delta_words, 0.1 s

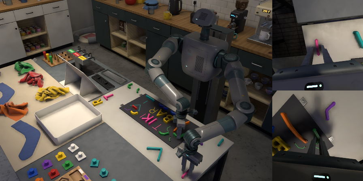R 259 1139 1119, 0 100 0, -9 0 -100, 13. L 267 1142 849, 0 100 0, -69 0 72, 33. Base. Camera 1171, -1 57 82, 100 1 0

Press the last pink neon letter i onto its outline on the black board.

R down 17 away 1 tipnear 2 close 13 L down 12 B500500500
